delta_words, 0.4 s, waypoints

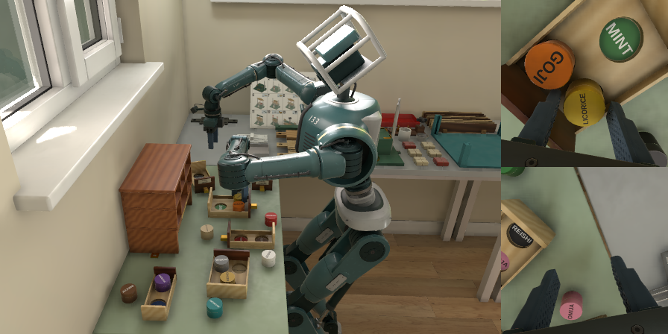R -146 730 1569, -1 100 0, 20 0 98, 56. L -31 809 1284, 0 100 0, -62 0 78, 50. Base. Camera 851, 1 47 88, 100 -1 0

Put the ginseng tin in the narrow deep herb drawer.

R right 0 L down 2 tipaway 0 close 4
